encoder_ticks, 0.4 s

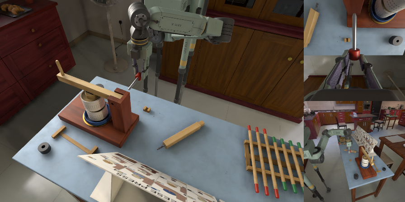R joints -74 109 63 120 60 102 127, 580 53 1015, 0 0 -100, -1 -100 0, 27. Torso joints 618. Base. Camera 1126 335 1518, -62 -25 -75, -41 91 3
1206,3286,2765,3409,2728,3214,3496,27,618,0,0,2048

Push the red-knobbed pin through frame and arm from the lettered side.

1257,3307,2781,3337,2735,3225,3513,16,618,0,0,2048
